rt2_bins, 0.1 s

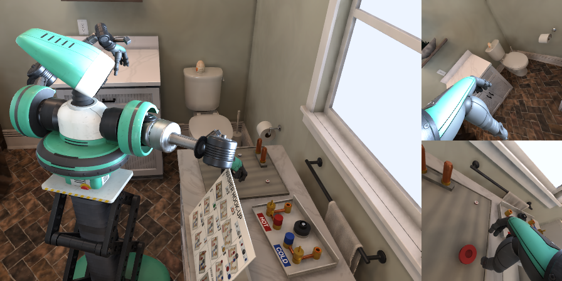R 255 -519 900, -1 1 -100, 10 -99 -1, 58, tips 15 11 124, 24 84 125, 6 83 125, -10 41 66, -22 39 59. L 490 83 1237, 0 0 -100, -100 0 0, 96, tips 15 12 123, 21 -106 124, 4 -106 125, -13 -107 122, -28 -104 102. Base. Camera -918 -646 1884, 81 16 -56, 22 -97 4

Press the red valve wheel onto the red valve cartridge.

0 132 134 121 128 128 132 101 128 128 128 128 128 128 128 128 128 128 128 128 128 128 128 128 128 128 128 128 128 0 128 128 128 128 128 128 128 128 128 128 128 128 128 128 128 128 128 128
